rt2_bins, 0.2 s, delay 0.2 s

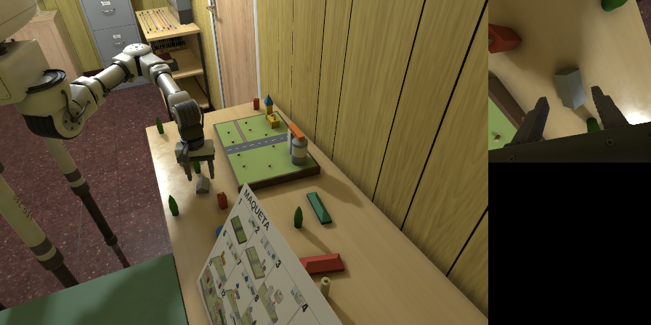R 579 -19 54, 1 0 -100, -99 12 -1, 60. Base. Camera 646 -781 686, 8 78 -62, 98 -16 -8

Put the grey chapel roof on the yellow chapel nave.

0 127 129 121 128 128 128 115 128 128 128
